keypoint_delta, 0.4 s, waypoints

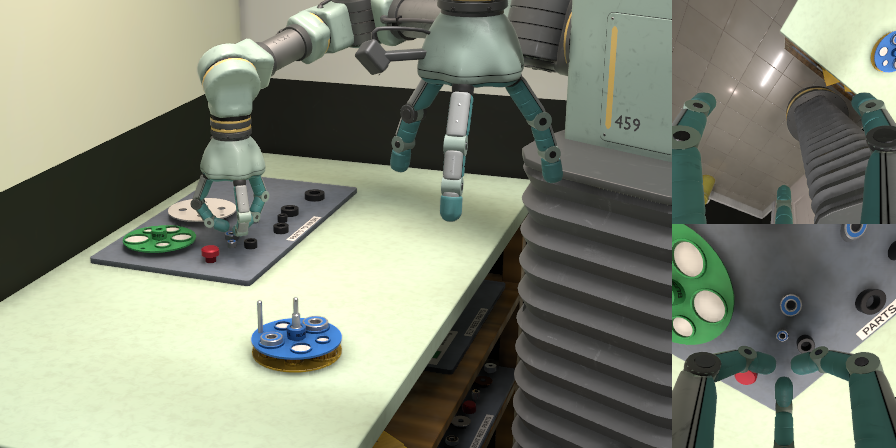R -158 588 1577, 0 100 -1, 98 0 -20, 17, tips 0 -17 132, 14 8 132, -14 8 132. L 115 308 963, 0 100 0, -70 0 72, 142, tips 0 82 147, 71 -41 147, -71 -41 147. Base. Camera 1430, 0 34 94, 100 1 0

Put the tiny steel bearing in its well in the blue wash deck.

R490504522496500501506499501t500500500i501501501m499500501 L500500500 B500500500
